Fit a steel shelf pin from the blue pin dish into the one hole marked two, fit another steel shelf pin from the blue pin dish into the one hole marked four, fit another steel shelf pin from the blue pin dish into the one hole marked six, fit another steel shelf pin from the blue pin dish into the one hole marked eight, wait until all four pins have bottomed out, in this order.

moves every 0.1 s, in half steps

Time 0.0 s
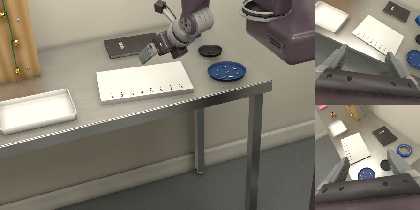C532 R550625657419557513514496599094e621535621 L489657579456566561581501559094e520550544

R503498500 L503498500
R503506500500498500500 L506500505500506500500
R504516495500492500500 L510506513499516502500
R504536493500488497500 L514512524497526500500
R505558491499486494500 L517514532497532500500
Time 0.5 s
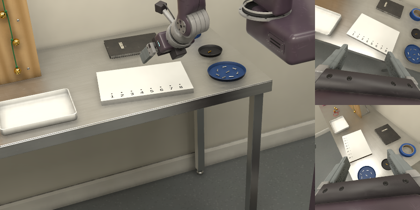C532 R550630656419557509508496600094e620537624 L491658582462566565587501549094e518551545

R506574487498484496500 L519516537496536502500
R507582485498482496500 L521516538496538502500
R509584486500482497500 L521516538496538502500
R510586485501484496500 L523518538494538501500
R508584484501484496500 L523518538496538499500
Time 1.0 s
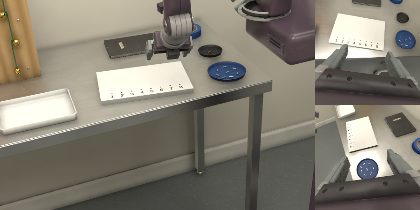C532 R551652653421561496492497600094e613553635 L496663592485569571599504517094e512554551

R508584484499482494500 L521516538497538500500
R507584485498482496500 L519516537496538502500
R509584486500484497500 L522516536496538502500
R509578489501484496500 L522516536497538500500
R508568491499484494500 L521516538497538500500
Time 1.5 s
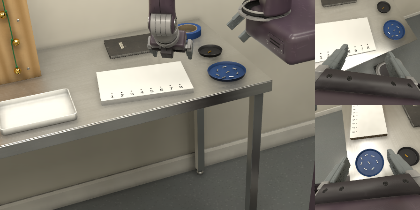C532 R552677649426564481474499597094e608572643 L501669604513572568597504477094e505558560

R506552492499484494500 L521516538496538502500
R505540494501484496500 L521516538496538502500
R503524497501486496500 L521516538497536500500
R503514497500490497500 L521516538497536500500
R503506497 L521516538496538502500
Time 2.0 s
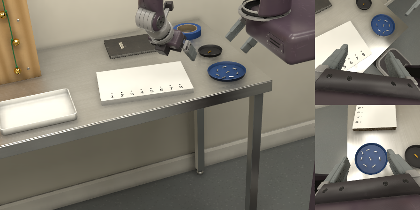C532 R553685648431567472463500593094e606581646 L506673614533574558585503448094e502563574

R503500500500498500500 L521516538496538502500
R503498500 L521516538497538500500
L521516541497538500500
L519514537496536502500
L515512528496536502500
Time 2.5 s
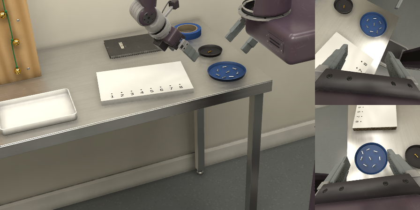C532 R553685648431567472462500592094e606581647 L511679625551577538558501419094e501569589

L512508520497532500500
L507504514499522502500
L505500507499512502500
hold
hold
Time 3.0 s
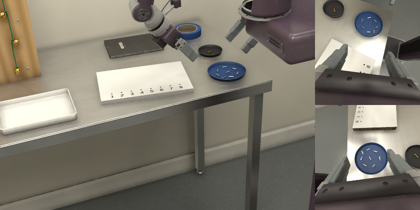C532 R553685648431567472462500592094e606581647 L513680628556578528546499411094e502571595

hold
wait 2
R504496498 L504496498
hold
hold
R501500498500500500460
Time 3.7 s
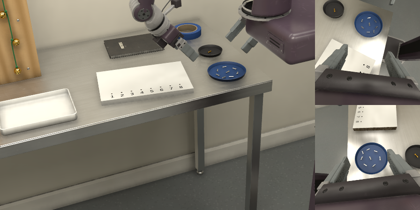C532 R553685648431567472462500592093e606581647 L513680628556578529546500411094e502571595

R496506505500502500460
R491514514500504500460
R486526520500504503480
R482534524500506503500
R484540526500508500500
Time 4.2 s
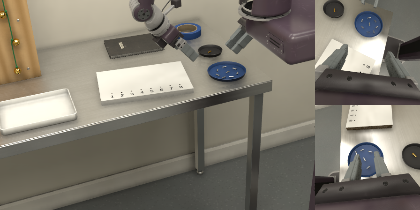C532 R549690652430566473465500594034e605588648 L513680628556578529546500411094e502571595

R485540524500508500500
R489536517502508501500
R495530509502508501500
R500520503
R502510501502504501500
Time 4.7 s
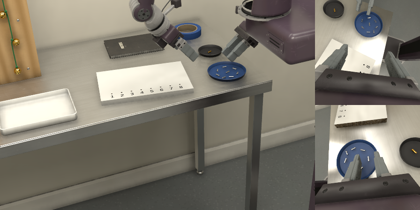C532 R546700656428566478470500596034e604598648 L513680628556578529546500411094e502571595

R503504500
hold
hold
R503498500
R501498498500500500481
R497504497
